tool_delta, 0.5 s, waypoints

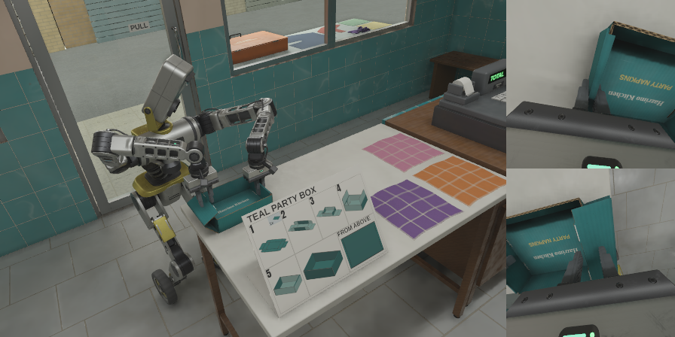R -254 795 1057, 1 100 0, -85 1 -52, 31. L -59 855 1176, 0 100 0, -86 0 -52, 9. Base. Camera 1732, -6 54 84, 99 10 0

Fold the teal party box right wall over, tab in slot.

R500500500 L500501500501512500498 B500500500
